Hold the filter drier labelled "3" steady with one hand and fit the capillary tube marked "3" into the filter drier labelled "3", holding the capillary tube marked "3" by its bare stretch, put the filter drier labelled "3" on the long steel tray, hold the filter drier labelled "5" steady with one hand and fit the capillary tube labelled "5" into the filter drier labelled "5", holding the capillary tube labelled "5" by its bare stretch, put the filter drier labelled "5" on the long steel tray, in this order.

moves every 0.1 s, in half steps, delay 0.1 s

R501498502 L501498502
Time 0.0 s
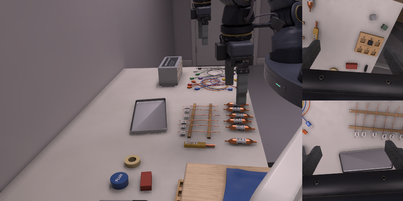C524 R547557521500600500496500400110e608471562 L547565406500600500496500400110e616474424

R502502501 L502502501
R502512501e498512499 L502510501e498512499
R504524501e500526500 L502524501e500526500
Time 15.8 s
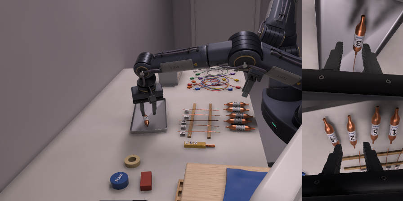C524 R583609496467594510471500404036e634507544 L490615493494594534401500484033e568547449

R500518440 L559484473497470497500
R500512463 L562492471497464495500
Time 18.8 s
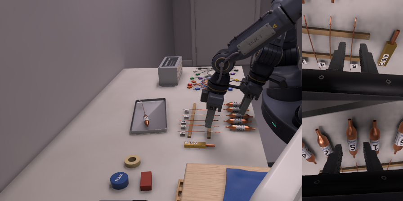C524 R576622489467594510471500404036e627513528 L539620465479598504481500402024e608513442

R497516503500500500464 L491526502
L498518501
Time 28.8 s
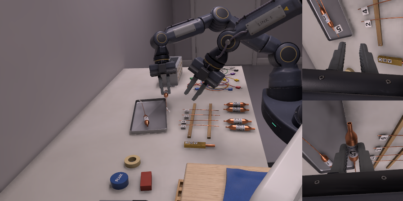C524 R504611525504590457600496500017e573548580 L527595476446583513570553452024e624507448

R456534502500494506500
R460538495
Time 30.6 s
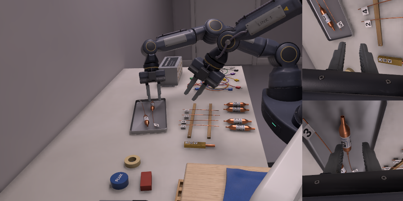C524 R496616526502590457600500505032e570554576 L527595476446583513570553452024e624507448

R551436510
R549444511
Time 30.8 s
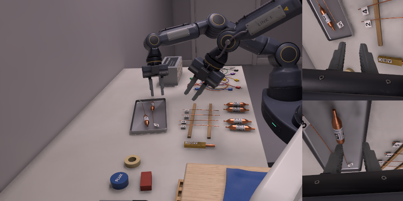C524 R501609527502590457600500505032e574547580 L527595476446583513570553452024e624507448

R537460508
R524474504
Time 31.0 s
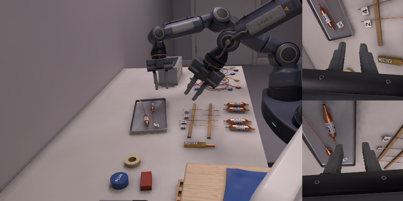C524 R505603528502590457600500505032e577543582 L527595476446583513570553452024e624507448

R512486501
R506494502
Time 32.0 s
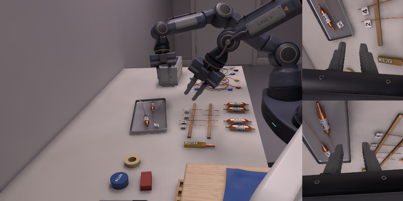C524 R507601528502590457600500505032e579542583 L527595476446583513570553452024e624507449

done
